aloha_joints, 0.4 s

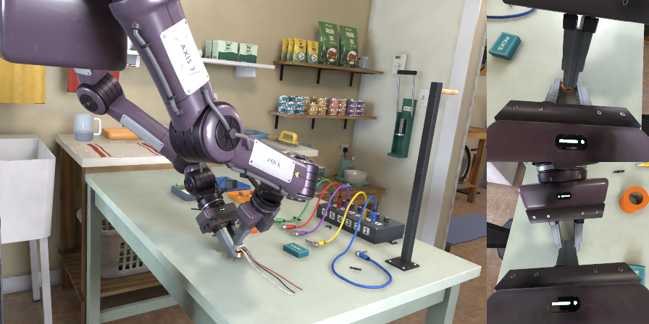R joints 27 -2 -19 46 -67 -47 -30, 455 36 51, -15 50 -85, 95 30 1, 0. L joints 23 29 -59 66 -34 3 16, 455 39 17, 21 -69 -69, -95 -30 1, 28. Torso joints 917. Base. Camera -64 -783 448, 52 83 -20, 85 -51 8
[0.399, 0.503, -1.026, 1.148, -0.588, 0.046, 0.283, 0.25, 0.463, -0.028, -0.333, 0.798, -1.168, -0.826, -0.516, 0.00, 0.917, 0.000, 0.000, 0.000]

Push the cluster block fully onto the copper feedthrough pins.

[0.403, 0.502, -1.026, 1.146, -0.593, 0.047, 0.285, 0.00, 0.462, -0.028, -0.352, 0.749, -1.116, -0.798, -0.566, 0.00, 0.916, 0.000, 0.000, 0.000]
